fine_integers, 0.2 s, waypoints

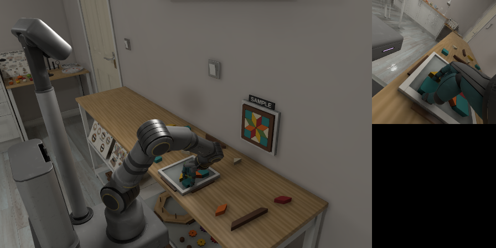R 363 49 30, -21 3 -98, 0 100 3, 23, tips 13 14 104, 12 62 105, 5 37 55. Base. Camera -151 -742 764, 49 75 -44, 82 -57 -5
36333,4851,3009,11,-29289,-478,2295,1258,1371,10424,1246,6156,10522,522,3694,5542,0,0,0

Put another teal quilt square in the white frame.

36295,4916,2988,47,-29240,-826,2383,1260,1276,10422,1246,6256,10522,520,3695,5532,-1,2,0
